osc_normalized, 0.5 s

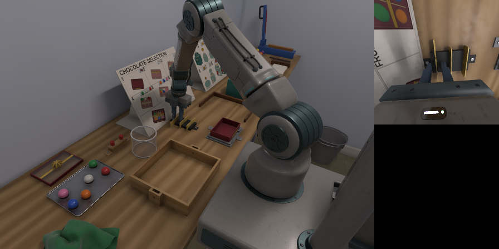R 538 -291 30, 1 0 -100, -100 0 -1, 24. Base. Camera 50 521 636, 39 -73 -56, -86 -50 6

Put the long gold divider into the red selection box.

[0.000, 0.000, 0.000, 0.000, 0.000, 0.000, 1.00, 0.000, 0.000, 0.000]
